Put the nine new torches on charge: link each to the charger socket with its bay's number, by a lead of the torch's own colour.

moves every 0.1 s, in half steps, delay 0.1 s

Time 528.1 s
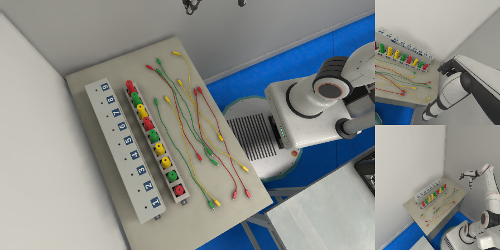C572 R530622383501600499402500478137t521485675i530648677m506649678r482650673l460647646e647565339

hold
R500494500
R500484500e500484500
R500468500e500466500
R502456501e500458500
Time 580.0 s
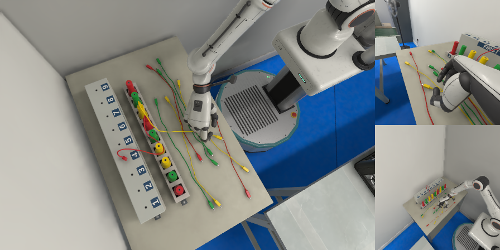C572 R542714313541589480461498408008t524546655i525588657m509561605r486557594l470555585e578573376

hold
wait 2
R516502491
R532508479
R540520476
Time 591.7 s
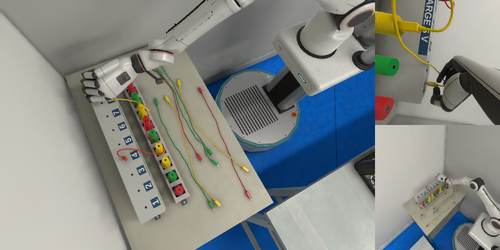C572 R424679343414545524464480409005t524548655i525586657m509563604r486557593l469556585e568588380

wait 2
R499498504t500504500i500496500
Rt500505500i500495500
R499498504i500495500
Rt500504500i501495500
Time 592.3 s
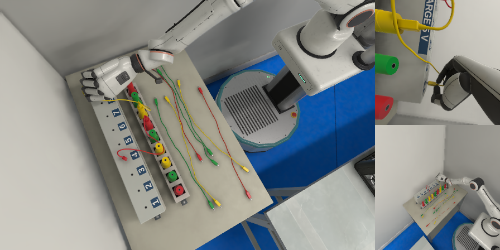C572 R424679344414545524464480409000t524552655i526582657m509562605r486557594l469556585e568588380

Ri501495500
Rt500499499i500499499
Rt501507496i501492496m500500498r500500498l501500498
Rt502515492i503485491m500499495r500500496l501500496
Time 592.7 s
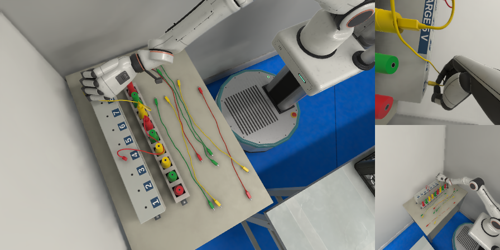C572 R424679344414545524464480409000t524553655i526579657m509562605r486557594l469556585e568588380

Rt503522489i504480488r500500496
Rt504522488i504481488m500500495r500500496l501501496
Rt504523487i503481488m500500495r500500496l501501496
Rr500500496
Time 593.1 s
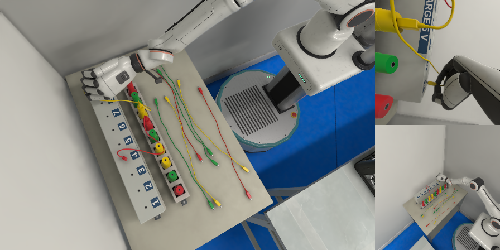C572 R424679344414545524464480409000t523555654i527575655m509561599r486557589l470556580e568588380

Ri504481489m500500496r500501496l500501497
R504500495m500500496r500501496l500501497
R506500494
R506504496497500501500t505523487m500501496r499501497l500501497
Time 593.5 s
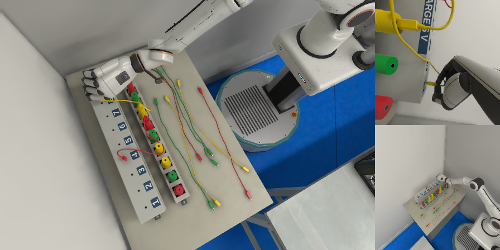C572 R424679343414545524464480409000t522555655i527575655m509561594r486558583l470558575e568588380

R505508498
R504510499497500501500m500502498r499502498l500501498
R504514501m500502498r500502498
R504516501496500501500
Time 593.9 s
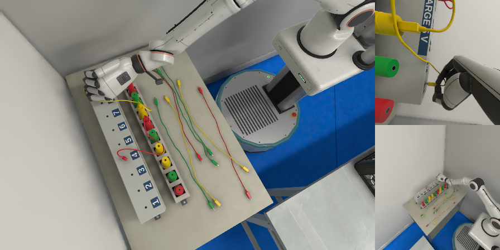C572 R424679343413545523465478409000t522555655i527575655m509563590r486559581l469559573e568588379

R504518501r500502499
R505522504498500499500
R505524504498500499500
R505526504496500499500
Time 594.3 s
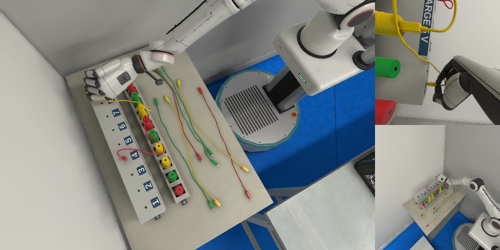C572 R424680343413544522465476409000t521555654i527575655m509564589r486561580l469559572e567589380

R505530504
hold
R505522504500500500500
hold
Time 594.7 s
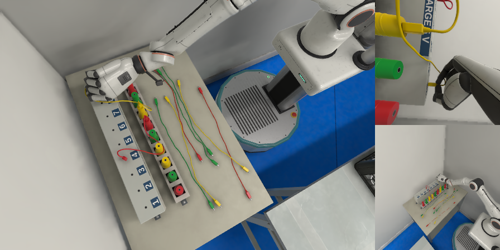C572 R424681343413545521465474410000t521556654i527575654m509564589r486561580l469559572e567590380

hold
R504506501500500500500
R503492499t506515491i502488493m500500503r500499502l501499502
R503490499499500502500t504501497i500501499m500499506r500497509l501499505
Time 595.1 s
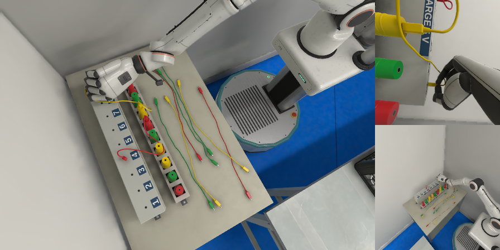C572 R424681343413545520466474410000t521555655i527575655m509564589r486561580l469559572e567590380

R504488499t503491501i498511502m499498513r500498507l502496508
R511484498t503490501i498513502m499499507r500498510l501498509
R520482496t502491501i498512502r500499507l500499506
R525478494t501497500i499508501m500500503r500499504l500500504
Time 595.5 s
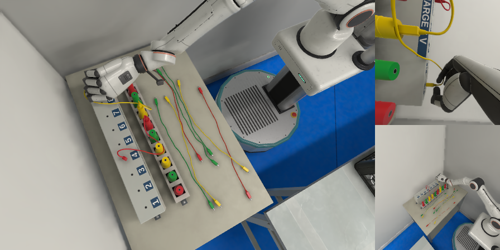C572 R425679343413544520466474410004t524548655i525584656m509562600r486558589l470555581e568588380

R527474495m500500503r500500502
R527474495498500495500m500500503
R529474495495500490500m500500503
R543464498493500485500i500497500
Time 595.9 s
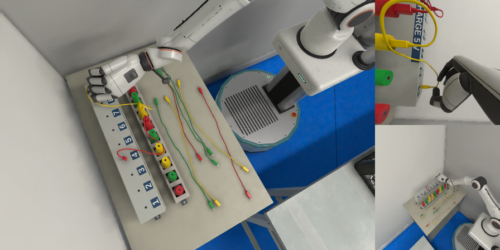C572 R431675341413545520466473410011t525545655i525592657m509562602r486557594l470555585e572581380

R560452504490502480500i500496500m500500503
R580446513486504472500
R597454521486506468500m500500501
R604472529486508468500
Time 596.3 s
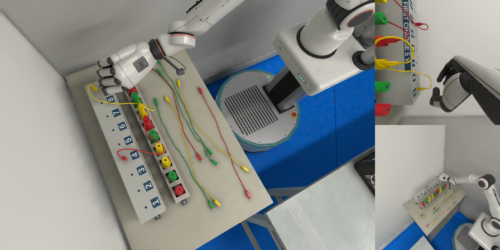C572 R444666342421559517461472412009t525545655i525589657m509562605r486557594l470555585e582567382

R605492532484508467500
R601514533486510468500
R601532533486512466500
R595550531486512466500
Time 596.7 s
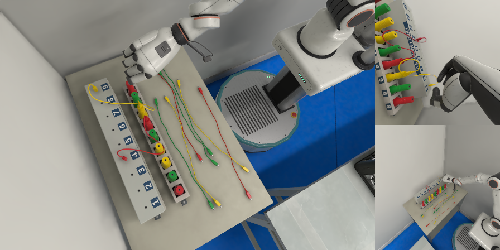C572 R470666349439578513448473419009t525545655i525589657m509562605r486557594l470555585e597553387

R586564525486512466500
R570580518487512464500
R556596511490514463500
R537604504491516465500
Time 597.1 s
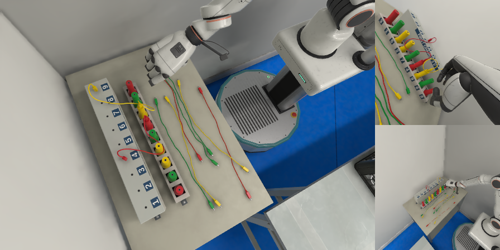C572 R486679353459591509437479426009t525545655i525589657m509562605r486557594l470555585e601551389

R524608498491520465500
R510598497493520470500
R501580496497518478500
R499554497499514485500
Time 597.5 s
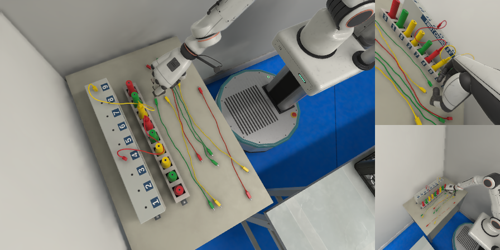C572 R493702353484598507423492436009t525545655i525589657m509562605r486557594l470555585e589560387

R498534499499510491500
R498512499
R500502500500502500500
hold
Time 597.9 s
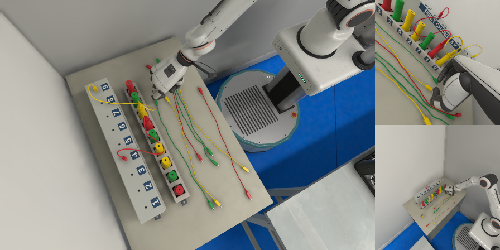C572 R493711353493599507418498443009t525545655i525589657m509562605r486557594l470555585e583565385

hold
hold
R504528495
R505556491
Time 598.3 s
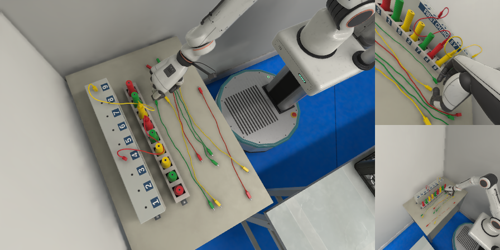C572 R493711352493599507418498443009t525545655i525589657m509562605r486557594l470555585e584565385

R504560495
R500538500
R502524501
R502518501
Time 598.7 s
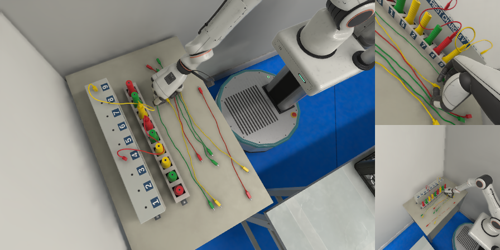C572 R493723351493599508418499443009t525545655i525589657m509562605r486557594l470555585e578572383

hold
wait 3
R502500501i500499500
hold
hold
